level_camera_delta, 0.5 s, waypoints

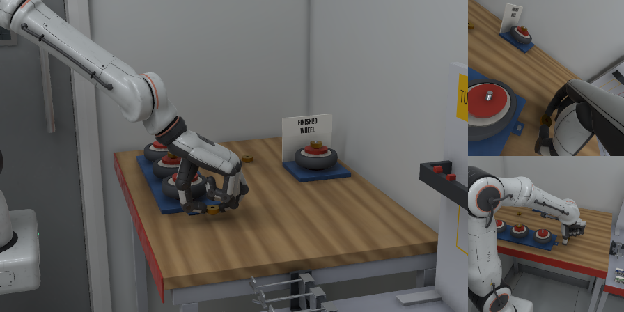R -53 575 1439, 0 100 -1, 99 0 16, 10, tips 24 43 154, 25 87 157, 9 61 97, -14 57 87, -30 57 78. Base. Camera 590, -1 30 95, 100 2 0

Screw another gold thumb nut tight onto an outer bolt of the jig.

R467441568501457500490t501507498i501493497m500501494r499502494l499502494 B500500500
